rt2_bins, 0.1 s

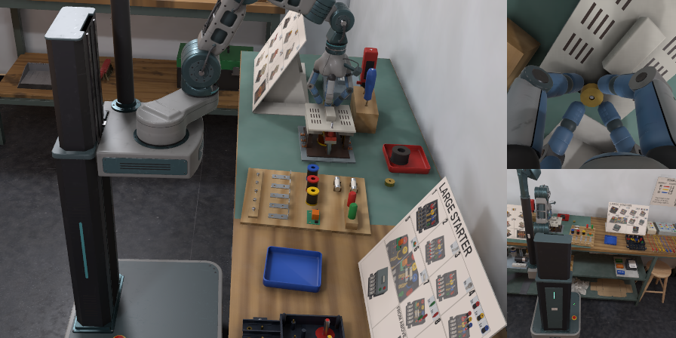R 553 157 123, -1 0 -100, -99 16 1, 32, tips 0 -26 157, 24 0 157, 0 25 157, -25 0 157. Base. Camera 216 -1570 1017, 6 83 -55, 100 -3 6

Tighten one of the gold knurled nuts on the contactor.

0 128 128 128 128 128 128 208 128 131 128 126 128 128 128 126 128 130 128 128 128 128 128
